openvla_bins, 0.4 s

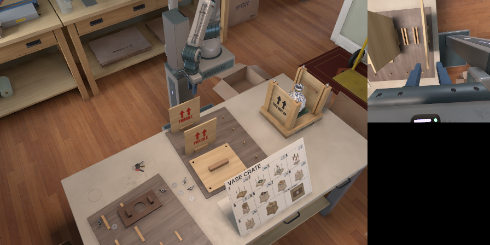R 44 -167 1541, 4 64 77, -47 -66 58, 34. Base. Camera 1361, -5 -64 -77

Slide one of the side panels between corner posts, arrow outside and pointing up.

128 128 128 128 128 128 78 106 128 129
